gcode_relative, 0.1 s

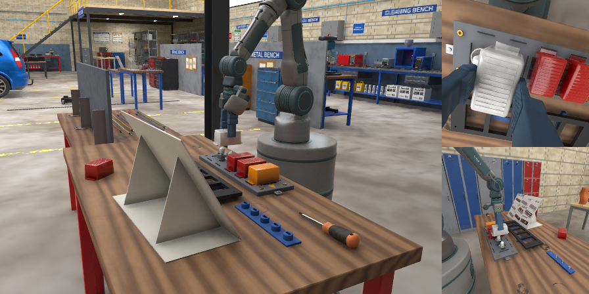R 363 34 994, 1 -1 -100, 14 99 -1, 54. Base. Camera 1096 1183 1301, -50 -83 -25, -86 51 1

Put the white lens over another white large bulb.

G91 G1 X-1.1 Y3.3 Z-12.6 A-0.1 B-0.1 C0.6 S47.3
